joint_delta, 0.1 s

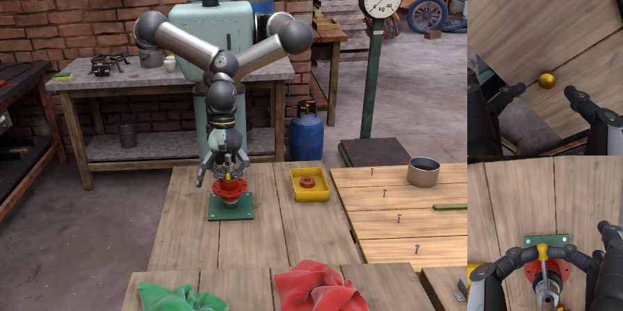R joints 107 -9 -124 57 -62 20 -110, 678 44 942, 24 0 -97, 0 -100 0, 7, tips 0 -16 129, 23 78 145, 0 9 130, -23 78 145. L joints 99 10 -115 117 -65 -3 -25, 378 13 831, 0 0 -100, 77 -63 1, 54, tips 0 36 144, 23 -96 135, 0 -35 147, -23 -103 129. Torso joints 709. Base. Camera 1661 84 1544, -88 -2 -47, 1 100 -5

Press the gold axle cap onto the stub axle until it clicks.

R504510510528498488513493t500509495i500501500m500485489r500501500 L500501499498501501496501t500500500i500496497m500499500r500500501 B500500500
